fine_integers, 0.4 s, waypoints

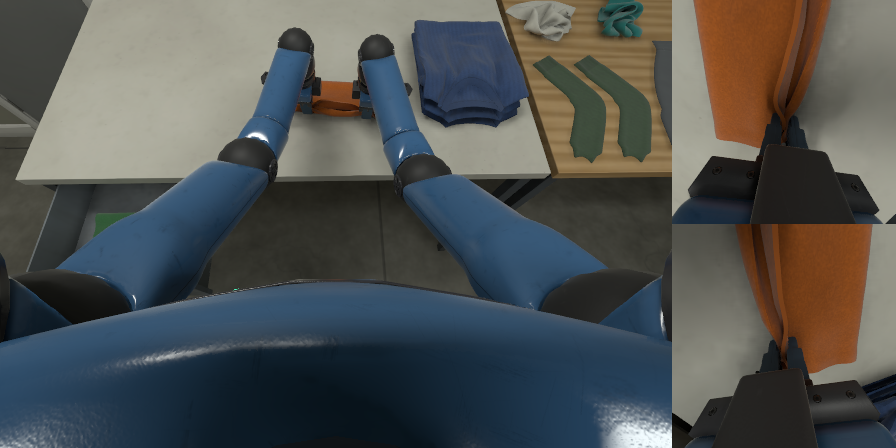R 701 -91 838, 18 -1 -98, 98 -10 18, 14. L 718 82 840, 18 -2 -98, -98 10 -18, 12. Base. Head 0 69. Camera 81 0 1525, 36 0 -93, 0 -100 0
70124,-9084,83828,22244,20154,1917,1362,71768,8230,83991,-20172,22395,-2026,1242,0,0,0,-17,12014

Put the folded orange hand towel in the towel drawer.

70016,-9267,84101,22184,19938,2062,722,71767,8341,84428,-20031,22247,-2284,680,-1,15,2,-17,12009
